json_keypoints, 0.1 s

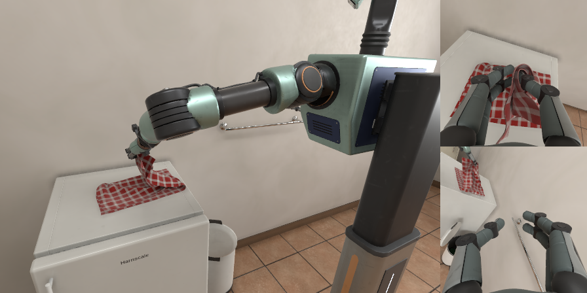R 500 -171 1217, 56 81 -17, 66 -31 69, 30, tips 0 -24 145, 12 23 147, -12 23 146. L 557 585 1037, 80 15 -58, 24 -97 9, 0, tips 0 10 147, 12 -7 148, -12 -6 147. Camera -395 687 1419, 83 -43 -35, -44 -90 4
{"right": {"points": [433.1, -267.9, 1237.8, 483.9, -162.9, 1200.0, 516.7, -178.3, 1234.5], "thumb": [0.0, -24.1, 145.5], "index": [11.5, 23.2, 146.7], "middle": [-11.5, 23.0, 146.3]}, "left": {"points": [460.7, 567.5, 1106.6, 559.4, 575.5, 1038.2, 554.5, 594.8, 1036.3], "thumb": [0.0, 10.3, 146.9], "index": [11.5, -6.9, 148.1], "middle": [-11.5, -5.7, 147.4]}}

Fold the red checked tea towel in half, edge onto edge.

{"right": {"points": [433.0, -268.1, 1237.7, 483.7, -163.0, 1199.9, 516.7, -178.6, 1234.7], "thumb": [0.0, -24.3, 145.9], "index": [11.5, 24.0, 145.9], "middle": [-11.5, 22.5, 146.3]}, "left": {"points": [460.9, 569.8, 1107.0, 559.6, 577.2, 1038.4, 554.7, 596.4, 1036.3], "thumb": [0.0, -26.1, 122.3], "index": [11.5, 22.3, 130.5], "middle": [-11.5, 21.3, 131.4]}}
